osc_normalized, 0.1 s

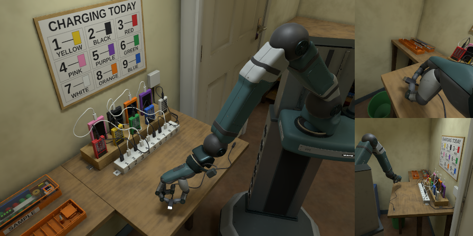R 431 -469 44, 48 -4 -87, 10 -99 10, 6, tips 17 30 106, 19 56 108, 6 45 63. Base. Camera 926 -341 749, -79 -17 -59, -21 98 0

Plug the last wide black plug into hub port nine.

[-0.058, -0.016, 0.017, -0.093, 0.113, 0.096, 0.95, 0.000, 0.000, 0.000, 0.000, 0.000, 0.000, 0.000, 0.000, 0.000, 0.000, 0.000, 0.000]
